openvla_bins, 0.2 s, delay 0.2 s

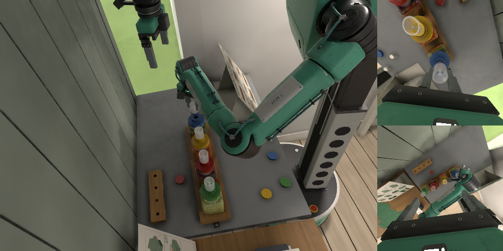R -88 -221 802, 12 65 75, 22 -76 61, 110. L 22 -85 1164, 12 65 75, -84 -34 43, 35. Base. Camera 1062, -13 -65 -75

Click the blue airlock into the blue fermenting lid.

128 128 128 128 128 128 255 129 131 131 128 128 128 58 128 128 128
